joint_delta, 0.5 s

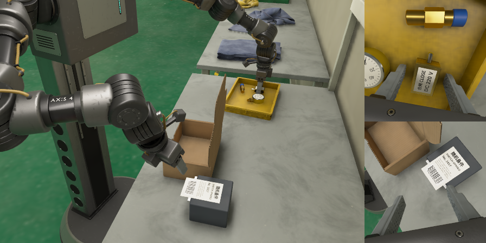R joints 66 49 -69 98 -72 2 53, 523 -251 199, 6 46 -88, 99 -14 -1, 69. L joints 68 42 -115 33 -52 22 -78, 532 595 21, 0 0 -100, -17 99 0, 63. Torso joints 859. Base. Camera 841 -770 750, -40 72 -57, 88 48 0

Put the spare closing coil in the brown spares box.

R500500500499500500499500 L498496497494501502500463 B500500500
